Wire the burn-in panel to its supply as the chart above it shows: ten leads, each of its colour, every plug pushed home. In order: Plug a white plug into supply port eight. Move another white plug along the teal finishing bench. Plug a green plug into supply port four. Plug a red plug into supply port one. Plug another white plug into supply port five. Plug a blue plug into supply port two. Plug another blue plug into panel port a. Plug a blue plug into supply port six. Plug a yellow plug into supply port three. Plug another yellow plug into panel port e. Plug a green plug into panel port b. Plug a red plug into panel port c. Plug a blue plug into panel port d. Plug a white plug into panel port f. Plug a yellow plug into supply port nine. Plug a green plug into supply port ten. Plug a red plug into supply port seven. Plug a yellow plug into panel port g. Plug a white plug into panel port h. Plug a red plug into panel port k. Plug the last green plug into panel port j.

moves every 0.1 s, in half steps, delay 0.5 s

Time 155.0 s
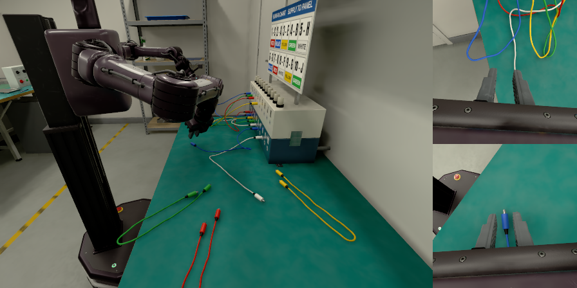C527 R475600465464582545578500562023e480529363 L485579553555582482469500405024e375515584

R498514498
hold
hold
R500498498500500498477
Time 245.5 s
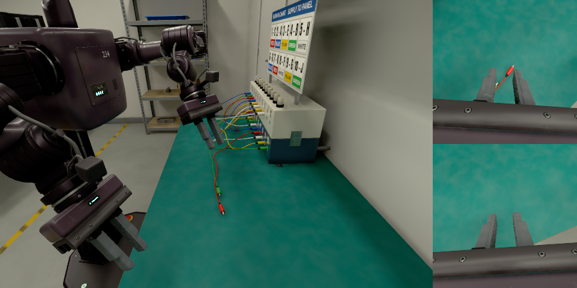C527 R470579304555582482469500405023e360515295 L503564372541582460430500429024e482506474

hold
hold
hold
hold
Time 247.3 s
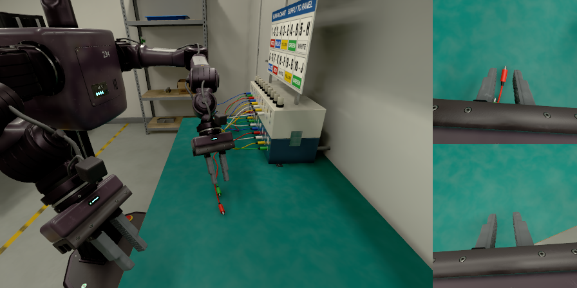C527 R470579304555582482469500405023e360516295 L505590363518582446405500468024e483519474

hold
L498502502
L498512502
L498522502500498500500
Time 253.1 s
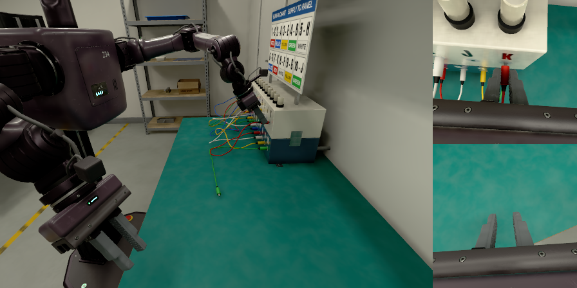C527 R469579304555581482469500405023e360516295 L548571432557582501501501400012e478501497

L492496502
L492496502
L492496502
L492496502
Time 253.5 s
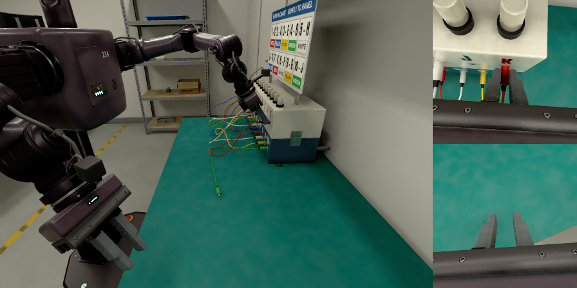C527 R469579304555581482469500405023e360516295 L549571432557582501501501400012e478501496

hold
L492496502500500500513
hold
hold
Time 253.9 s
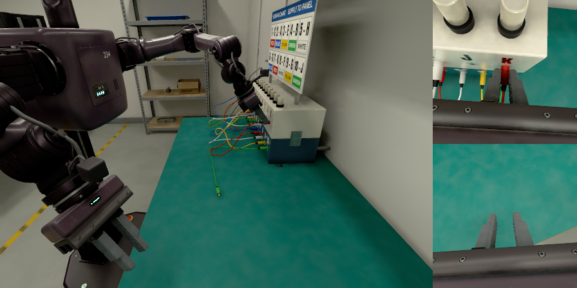C527 R470579304555582482469500405023e360516295 L549571432558581501501500400012e478501497

hold
hold
hold
hold
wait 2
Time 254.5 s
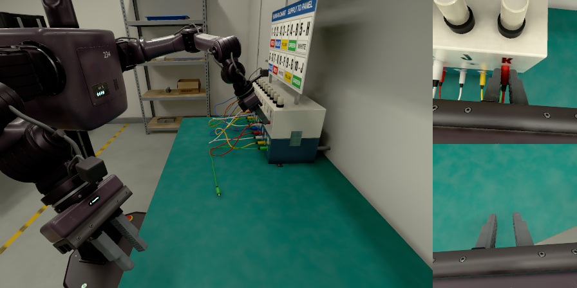C527 R470579304555582482469500405023e359516295 L548571432558581501501500400024e478501498

hold
L482490501e498492502
L464482500e494482508
L446474499500504500500
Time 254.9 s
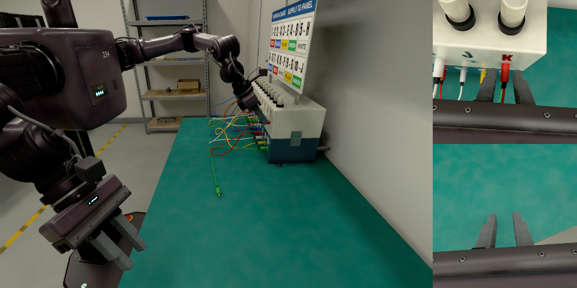C527 R470579304555582482469500405023e360516295 L548571432558581501501500400025e478501498

L436474493500510502500
L434488470500524502500
L437506448500540500500
L442526433500554500500
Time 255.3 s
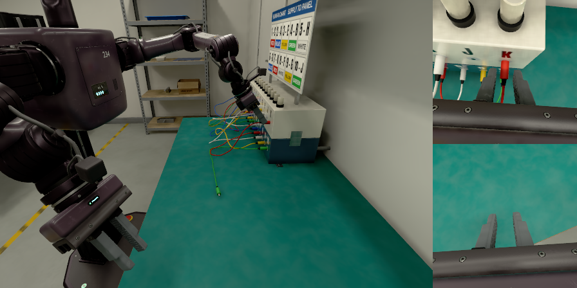C527 R470579304555582482469500405023e360515295 L544569431558581501501500400025e477499499

L448538425500564500500e499520512
L448544421500566502500
L448546419498566502500
L448550419498566500500
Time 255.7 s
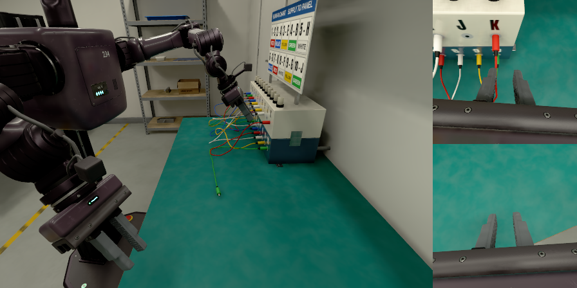C527 R469579304555582482469500405023e360516295 L532566427557582493487500401025e476497502

L448552421498566500500e513528477
L450554421498566500500
L452554425498562500500
L458554434500556500500
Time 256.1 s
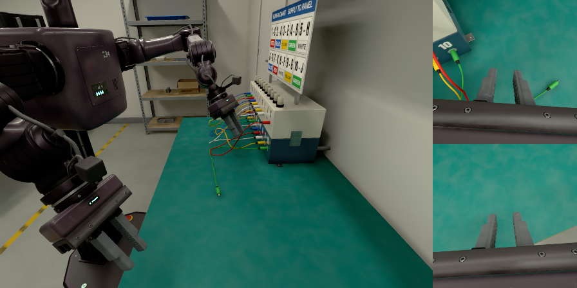C527 R470579304555582482469500405023e360516295 L519576407545582465438500421025e476503504

L463552444500548500500
L476546465498530500500e510520464
L487536485498514500500
L494520498500506500500
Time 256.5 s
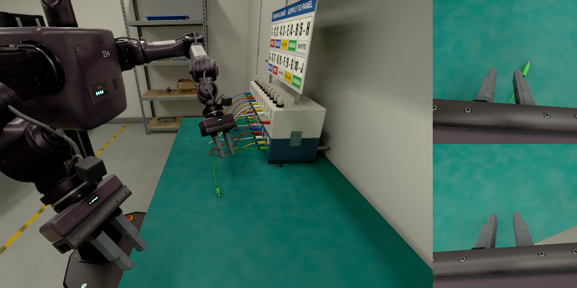C527 R470579304555582482469500405023e360515295 L510587392526582449411500454025e478508499

hold
hold
hold
L498512502
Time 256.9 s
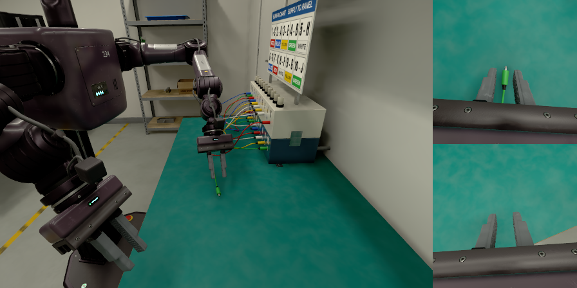C527 R470579304555582482469500405023e360515295 L504598381510582443402500483025e481514490

L498526502
L498532502
L498530502
L498528502
L498524502
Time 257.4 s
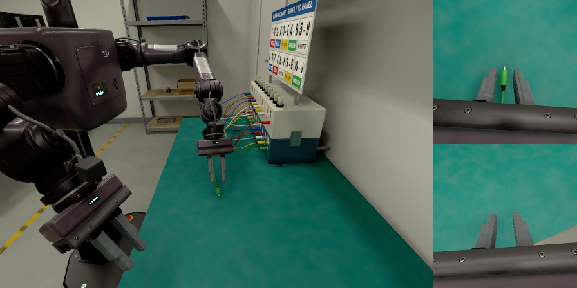C527 R470579304555582482469500405023e360515295 L503599381509582443401500484025e482515489

L500512502
hold
L498498502
L498498502500498500476
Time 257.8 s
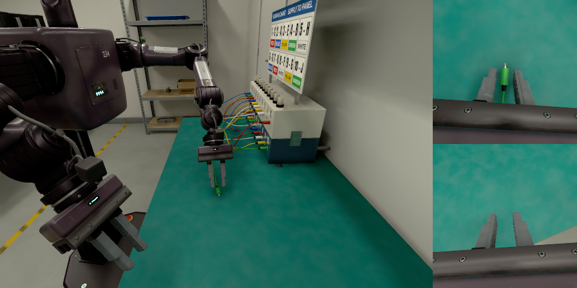C527 R470579304555582482469500405023e360515295 L503607381509582443401500484025e482520487

hold
hold
hold
hold
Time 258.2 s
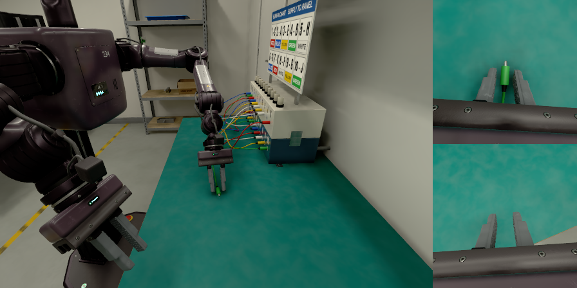C527 R470579304555582482469500405023e360515295 L503609381509582443401500484025e482521487

hold
hold
hold
hold
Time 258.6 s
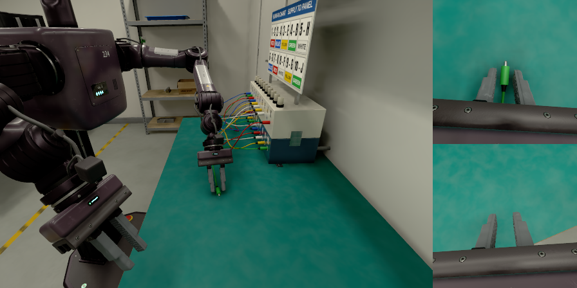C527 R470579304555582482469500405023e360515295 L503609381509582444401500483025e482521487

hold
L498480504
L500460504e500476508
Re504500498 L505442512500494500500e501466512
L511432521500486500500e497464526
L520422535500476500500e492464534
L527416548500468500500e488460541
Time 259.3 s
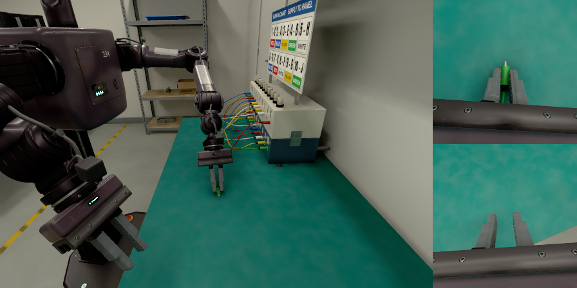C527 R470579304555582482469500405023e360515295 L503609381509582444401500483012e481520488

L531418560500462500500e484460545
L532422566500456500500e482466543
L534436578500450500500e480472543
L535450590500444500500e478474543
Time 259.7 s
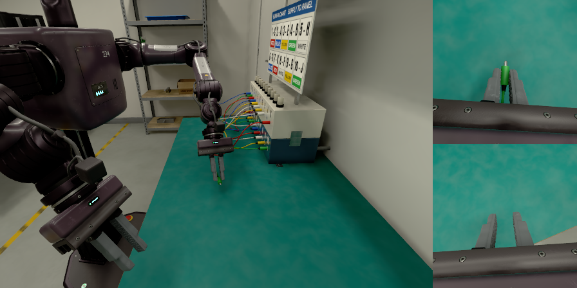C527 R469579304555582482469500405023e360515295 L505598383513582444402500478012e481514491

L535460594500442500500e478478539
L535466598500440500500e480480529
L537472600500438500500e485482519
L537476600502438500500
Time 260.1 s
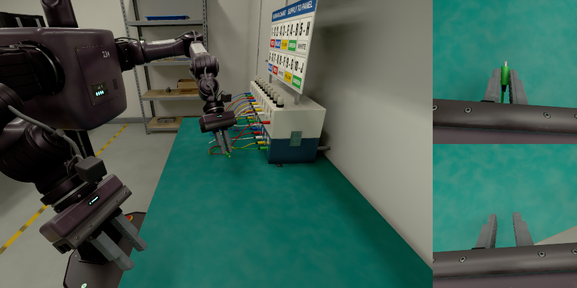C527 R470579304555582482469500405023e360516295 L512578397530582451415500447012e476504504

L537482600502438500500
L537486596502440500500
L540496576500452500500
L541506552500468500500e507496486
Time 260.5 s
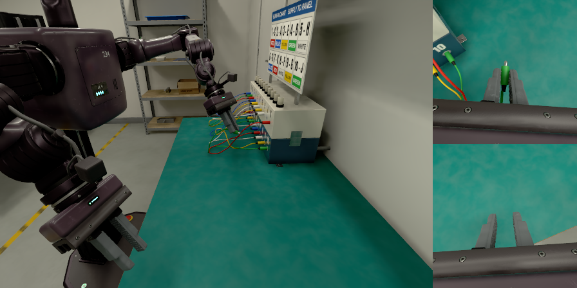C527 R469579304555582482469500405023e360516295 L519571415547581466442499419012e472501511

L544514530502482500500
L547516513
L542518504500498500500
L534516504
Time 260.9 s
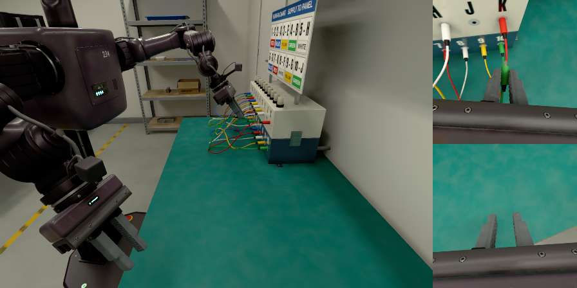C527 R470579304555582482469500405023e360515295 L529566439557582493489500401012e470498514

L520508503
hold
hold
hold
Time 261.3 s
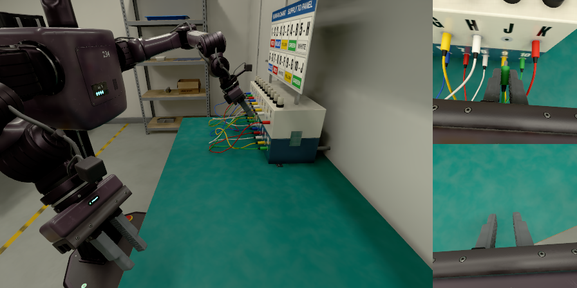C527 R470579304555582482469500405023e360515295 L538569444558582501501500400012e471499511

L504498500
L510498501
L514498501
L514498503
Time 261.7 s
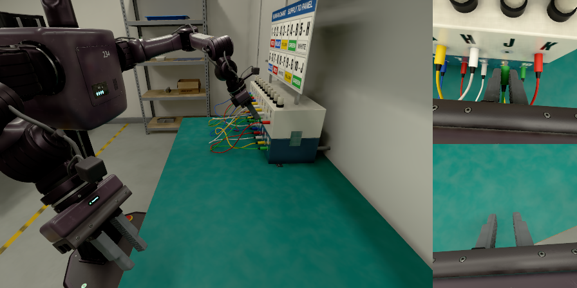C527 R470579304555582482469500405023e360515295 L543571444558582501501500400012e472500510

L514498503
L516498503
L516498501
L518498501
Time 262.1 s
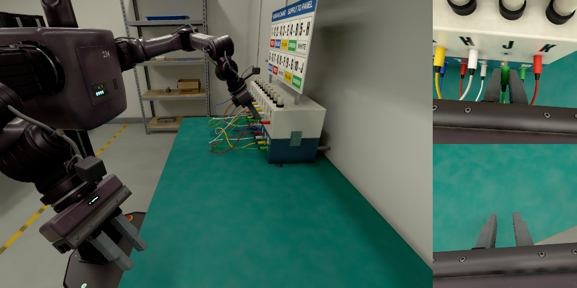C527 R470579304555582482469500405023e360515295 L544571444558582501501500400012e473500509

L518498501498500496500
L520498501
hold
hold
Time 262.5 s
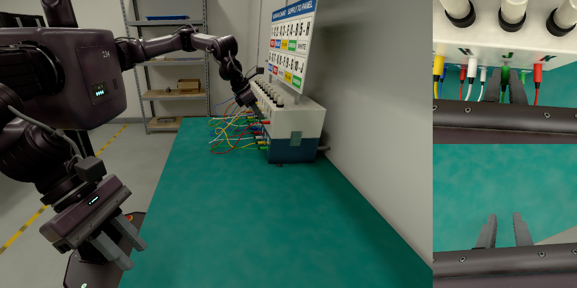C527 R469579304555581482469500405023e360515295 L547571444557582501501500400012e473501508

L502498502
L494498502
L492498502
hold
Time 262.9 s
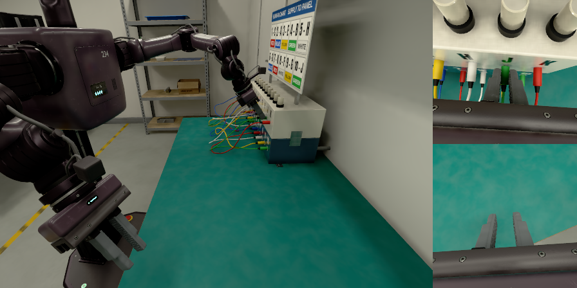C527 R469579304555581482469500405023e360515295 L549571444557582501501500400012e474501507

hold
L494498502500500500512
hold
hold
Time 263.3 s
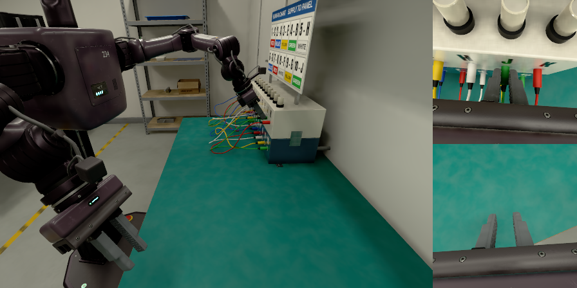C527 R470579304555582482469500405023e360515295 L549571444558581501501500400012e474501508

hold
hold
hold
hold
